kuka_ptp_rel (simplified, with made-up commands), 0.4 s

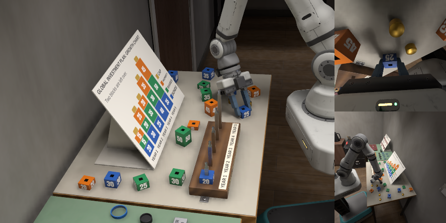R joints 35 28 136 21 44 11, 310 -106 20, -21 45 -87, -91 -43 0, 35. Torso joints 454. Base. Camera 594 1162 861, -2 -84 -54, -99 8 -8

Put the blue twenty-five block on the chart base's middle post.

PTP_REL {A1 -0.38, A2 -5.45, A3 -0.25, A4 -1.75, A5 5.38, A6 2.75}
GRIP(0.0)
